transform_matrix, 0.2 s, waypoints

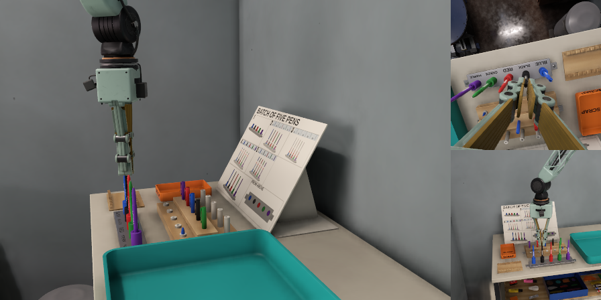R 631 -498 959, -1 0 -100, 95 -32 -1, 7. Camera -449 -431 1223, 94 -28 -21, -29 -96 -1
matrix: 0.322 0.947 -0.006 0.631 0.947 -0.322 -0.001 -0.498 -0.002 -0.005 -1.000 0.959; gripper: 0.007

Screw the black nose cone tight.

matrix: 0.627 0.779 -0.006 0.631 0.779 -0.627 0.001 -0.498 -0.002 -0.005 -1.000 0.959; gripper: 0.008
